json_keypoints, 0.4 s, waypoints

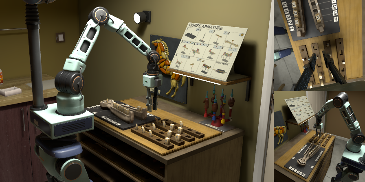R 483 -75 141, 0 0 -100, 99 10 0, 28. Base. Camera -711 -1538 767, 57 77 -27, 80 -60 1
{"arm": {"points": [483.5, -75.5, 261.4, 459.3, -77.8, 141.4, 506.9, -72.9, 141.3]}, "base": [0.0, 0.0, 0.000]}

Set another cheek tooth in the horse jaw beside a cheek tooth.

{"arm": {"points": [464.5, -233.2, 244.1, 440.9, -234.0, 124.0, 488.8, -232.2, 124.2]}, "base": [-0.1, 0.0, 0.000]}
